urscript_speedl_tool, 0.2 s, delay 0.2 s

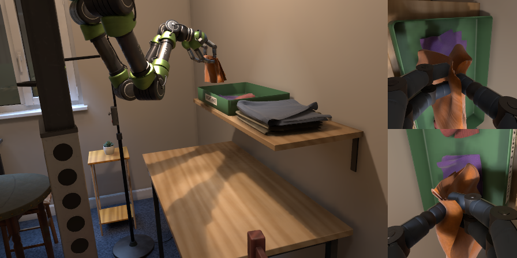R 81 98 1557, 56 81 16, -78 58 -22, 0, tips 0 -12 145, 12 4 146, -12 2 146. L 42 99 1699, 55 82 15, 82 -57 8, 0, tips 0 9 144, 12 -10 145, -12 -6 145. Base. Camera 670, -2 27 96, 100 6 0

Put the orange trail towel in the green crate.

speedl(in_tool([0.002, -0.111, 0.080, 0.00, 0.00, 0.00]), a=5) # right
rq_move(255) # right
set_thumb([0.000, 0.000, 0.000]) # right
set_index([0.000, 0.000, 0.000]) # right
set_middle([0.000, 0.000, 0.000]) # right
speedl(in_tool([0.014, 0.105, 0.076, 0.00, 0.00, 0.00]), a=5) # left
rq_move(255) # left
set_thumb([0.000, 0.000, 0.000]) # left
set_index([0.000, 0.000, 0.000]) # left
set_middle([0.000, 0.000, 0.000]) # left
set_base([0.000, 0.000, 0.00])
